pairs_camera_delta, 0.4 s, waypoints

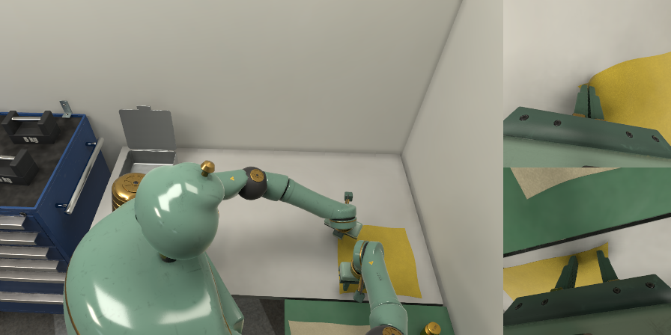R 309 363 1178, 1 63 78, -100 -5 5, 36. L 312 214 1315, 23 35 91, 85 39 -36, 2. Base. Camera 1131, -1 -68 -74

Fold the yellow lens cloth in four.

R: position x=+1 y=+4 z=+6 | L: position x=+0 y=+2 z=+3 rotation rx=-0.1 ry=-0.1 rz=+0.1 grip=-2 | base forward=+0 left=+0 turn_left=+0.0
